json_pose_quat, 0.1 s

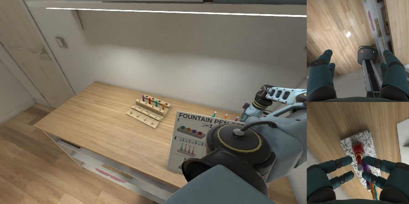R 38 -748 86, 5 1 -100, -8 100 0, 20, tips 19 -18 109, 19 18 109, -19 17 109, -19 -17 109. L 509 213 341, 0 0 -100, 0 -100 0, 112, tips 19 66 131, 19 -66 131, -19 -66 131, -19 66 131. Base. Head -46 41. Camera 110 -62 634, 52 -54 -66, -72 -70 0
{"right": {"position": [0.038, -0.748, 0.086], "rotation": [0.024, -0.041, 0.999, 0.002], "gripper": 0.020, "thumb": [0.019, -0.018, 0.109], "index": [0.019, 0.018, 0.109], "middle": [-0.019, 0.017, 0.109], "ring": [-0.019, -0.017, 0.109]}, "left": {"position": [0.509, 0.213, 0.341], "rotation": [0.000, -1.000, 0.000, 0.001], "gripper": 0.112, "thumb": [0.019, 0.066, 0.131], "index": [0.019, -0.066, 0.131], "middle": [-0.019, -0.066, 0.131], "ring": [-0.019, 0.066, 0.131]}, "base": [0.000, 0.000, 0.000], "head": [-0.799, 0.721]}

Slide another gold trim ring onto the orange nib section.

{"right": {"position": [0.038, -0.748, 0.092], "thumb": [0.019, -0.019, 0.109], "middle": [-0.019, 0.018, 0.109], "ring": [-0.019, -0.018, 0.109]}, "head": [-0.797, 0.721]}
